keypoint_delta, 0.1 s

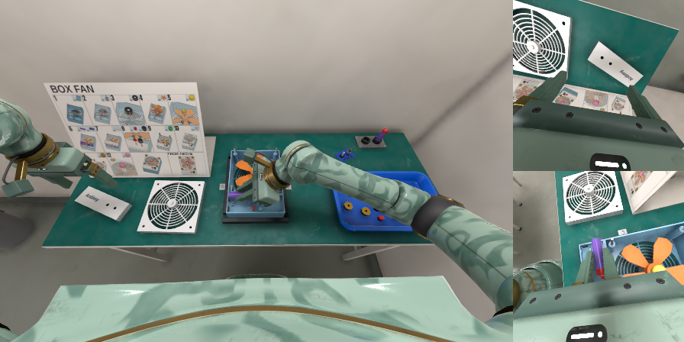R -42 471 218, -67 74 0, -1 -1 100, 17. L -436 421 224, 0 100 0, -100 0 0, 110. Base. Camera 563, 0 85 53, 100 0 0

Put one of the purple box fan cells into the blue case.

R500509500500501516500501482 L500500500 B500500500
